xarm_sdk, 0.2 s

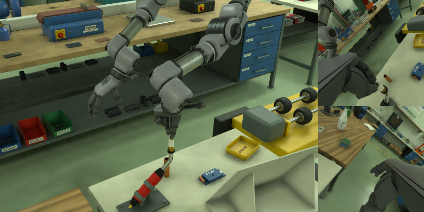R 617 85 984, 0 0 -100, 100 0 0, 96, tips 15 -12 123, 26 105 124, 5 106 125, -16 106 122, -40 102 103. L 506 400 1033, 0 0 -100, 29 96 0, 5, tips 15 -35 125, 21 -55 126, 5 -54 125, -11 -40 66, -27 -38 59. Camera 1009 1249 1685, -41 -77 -49, -88 47 0
right.set_servo_cartesian([616.7, 85.2, 983.6, 180.0, 0.0, 90.0])
right.set_gripper_position(850)
right.move_thumb(15.0, -12.0, 123.1)
right.move_index(25.9, 105.4, 124.4)
right.move_middle(5.0, 106.3, 125.3)
right.move_ring(-16.1, 106.2, 121.7)
right.move_little(-39.7, 102.0, 103.2)
left.set_servo_cartesian([506.3, 400.0, 1032.5, -179.9, -0.1, 163.3])
left.set_gripper_position(43)
left.move_thumb(15.0, -34.5, 124.6)
left.move_index(21.1, -54.9, 126.0)
left.move_middle(5.0, -53.8, 125.0)
left.move_ring(-11.3, -40.4, 65.8)
left.move_little(-27.0, -37.5, 59.3)

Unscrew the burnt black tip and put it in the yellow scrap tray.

left.set_servo_cartesian([507.0, 400.4, 1032.0, -180.0, 0.1, 175.7])
left.set_gripper_position(0)
left.move_thumb(17.0, -53.9, 117.0)
left.move_index(20.1, -44.4, 121.5)
left.move_middle(5.0, -46.1, 120.5)
left.move_ring(-11.3, -40.4, 62.8)
left.move_little(-27.0, -37.5, 56.4)
